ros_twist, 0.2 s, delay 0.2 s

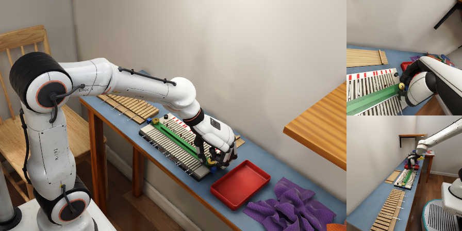R 539 -84 51, 0 0 -100, 74 -67 0, 30, tips 21 41 177, 33 92 178, 9 92 178, -14 57 94, -30 56 85. Base. Camera -182 -648 936, 53 57 -62, 77 -63 8

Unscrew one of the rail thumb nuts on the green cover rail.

twist: {linear: {x: 0.002, y: 0.001, z: -0.004}, angular: {x: 0.00, y: 0.00, z: 0.00}}
gripper: {position: 0.030}
thumb: {thumb_x: 0.000, thumb_y: 0.000, thumb_z: 0.000}
index: {index_x: 0.000, index_y: 0.000, index_z: 0.000}
middle: {middle_x: 0.000, middle_y: 0.000, middle_z: 0.000}
ring: {ring_x: 0.000, ring_y: 0.000, ring_z: 0.000}
little: {little_x: 0.000, little_y: 0.000, little_z: 0.000}
cmd_vel: {linear: {x: 0.000, y: 0.000}, angular: {z: 0.00}}
